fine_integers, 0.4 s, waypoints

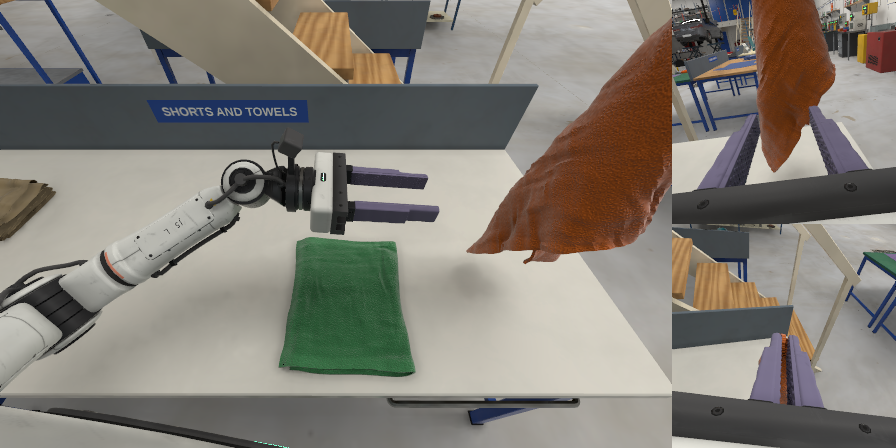R 469 -272 1401, 88 -18 -43, -20 -98 1, 7. L 466 -72 1079, 15 -98 -9, -99 -15 1, 60. Base. Head 9 49. Camera 147 12 1361, 65 10 -75, 15 -99 0
46851,-27163,140076,25544,-2536,16100,702,46553,-7213,107877,13952,-11896,12692,5972,0,0,0,1515,8506

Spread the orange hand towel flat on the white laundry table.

46841,-27154,140097,25540,-2520,16116,683,46547,-7211,107878,13952,-11896,12692,5972,-8,0,3,1509,8506
